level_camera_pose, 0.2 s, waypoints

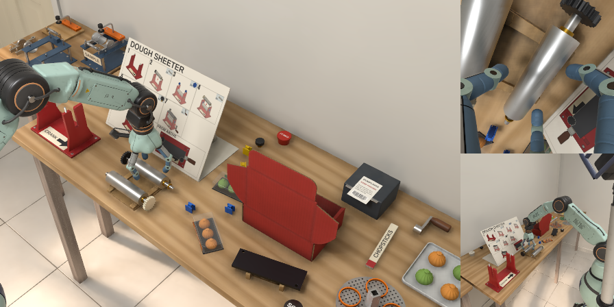R -245 1173 1192, 0 100 1, 64 -1 76, 82, tips 0 -49 147, 42 24 147, -42 24 147. Base. Camera 2076, 0 69 73, 100 0 0
R439793548500600501564499576082t500500500i500500500m500500500 B500500500

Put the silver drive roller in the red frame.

R439797548500600501564499576082
